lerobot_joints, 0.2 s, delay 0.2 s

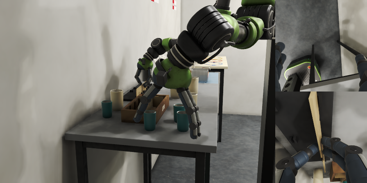R joints 30 3 77 43 -53 153, 510 -328 57, 9 45 -89, -98 19 0, 3, tips 0 -11 146, 12 8 147, -12 10 147. L joints 57 12 82 45 -84 94, 426 588 137, 13 5 -99, 89 -44 10, 126, tips 0 75 145, 12 -74 147, -12 -74 147. Torso joints 832. Base. Camera 452 1235 355, 6 -98 -21, -100 -5 -2
{"right_j1.pos": 29.8, "right_j2.pos": 3.4, "right_j3.pos": 76.8, "right_j4.pos": 42.6, "right_j5.pos": -52.5, "right_j6.pos": 153.2, "right_grip.pos": 2, "right_thumb_x.pos": 0.0, "right_thumb_y.pos": -11.0, "right_thumb_z.pos": 145.8, "right_index_x.pos": 11.5, "right_index_y.pos": 7.8, "right_index_z.pos": 147.2, "right_middle_x.pos": -11.5, "right_middle_y.pos": 9.5, "right_middle_z.pos": 146.7, "left_j1.pos": 57.1, "left_j2.pos": 12.5, "left_j3.pos": 81.5, "left_j4.pos": 44.9, "left_j5.pos": -83.5, "left_j6.pos": 93.9, "left_grip.pos": 100, "left_thumb_x.pos": 0.0, "left_thumb_y.pos": 75.2, "left_thumb_z.pos": 145.4, "left_index_x.pos": 11.5, "left_index_y.pos": -74.1, "left_index_z.pos": 146.5, "left_middle_x.pos": -11.5, "left_middle_y.pos": -74.1, "left_middle_z.pos": 146.5, "t1.pos": 831.8, "forward.pos": 0.0, "left.pos": 0.0, "turn_left.pos": 0.0}

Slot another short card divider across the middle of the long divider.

{"right_j1.pos": 29.8, "right_j2.pos": 3.4, "right_j3.pos": 76.3, "right_j4.pos": 42.7, "right_j5.pos": -52.1, "right_j6.pos": 152.8, "right_grip.pos": 0, "right_thumb_x.pos": 0.0, "right_thumb_y.pos": -4.3, "right_thumb_z.pos": 142.8, "right_index_x.pos": 11.5, "right_index_y.pos": 0.8, "right_index_z.pos": 144.3, "right_middle_x.pos": -11.5, "right_middle_y.pos": 4.2, "right_middle_z.pos": 144.5, "left_j1.pos": 57.0, "left_j2.pos": 12.5, "left_j3.pos": 81.5, "left_j4.pos": 44.9, "left_j5.pos": -83.5, "left_j6.pos": 93.9, "left_grip.pos": 100, "left_thumb_x.pos": 0.0, "left_thumb_y.pos": 75.2, "left_thumb_z.pos": 145.4, "left_index_x.pos": 11.5, "left_index_y.pos": -74.1, "left_index_z.pos": 146.5, "left_middle_x.pos": -11.5, "left_middle_y.pos": -74.1, "left_middle_z.pos": 146.5, "t1.pos": 831.7, "forward.pos": 0.0, "left.pos": -0.1, "turn_left.pos": 0.0}
